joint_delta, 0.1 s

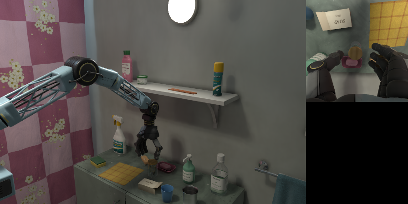R joints 7 62 2 65 -2 54 -95, 907 -95 147, -1 0 -100, 0 100 0, 79, tips 0 -52 176, 30 50 178, 0 50 178, -30 50 178. Torso joints 665. Camera -119 -974 805, 75 62 -25, 64 -77 -1

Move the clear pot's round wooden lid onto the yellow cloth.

R502533501455499513498497t500501500i500498500m500498500r500498500
